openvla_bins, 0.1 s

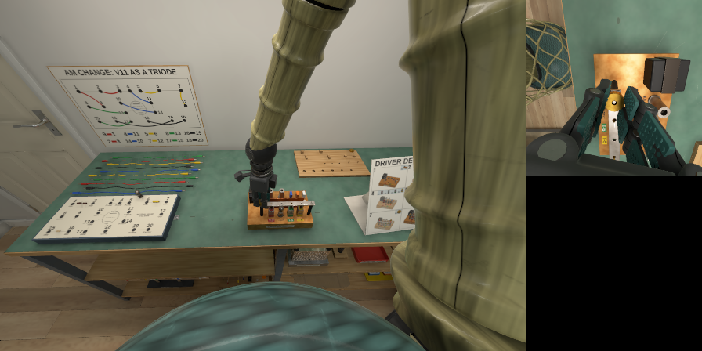R -6 89 668, 0 71 71, 27 -68 68, 21. Base. Camera 680, 0 -71 -71

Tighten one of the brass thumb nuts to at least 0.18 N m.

128 128 128 128 113 113 0 128 128 128
